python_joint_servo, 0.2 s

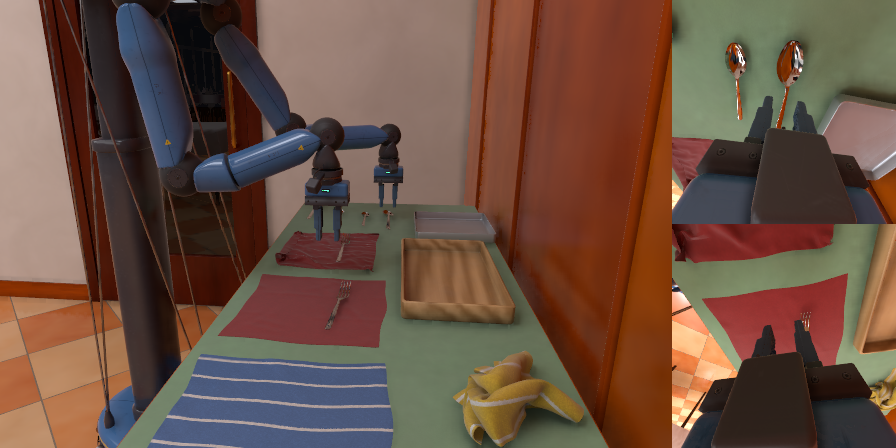R joints -12 1 109 0 -111 -79, 428 -142 124, 0 0 -100, 100 1 0, 30. L joints 22 24 67 0 -91 69, 543 404 61, 0 0 -100, 100 2 0, 32. Torso joints 728. Base. Camera 597 -1183 468, -14 95 -29, 99 14 -1
right.servo_j([-0.206, 0.024, 1.904, 0.004, -1.930, -1.375])
right.gripper.move(0.030)
left.servo_j([0.386, 0.420, 1.167, -0.001, -1.585, 1.206])
left.gripper.move(0.032)
torso.move(0.728)
base.move(0.000, 0.000, 0.000)

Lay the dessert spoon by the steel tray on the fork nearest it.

left.servo_j([0.378, 0.428, 1.096, -0.001, -1.523, 1.222])
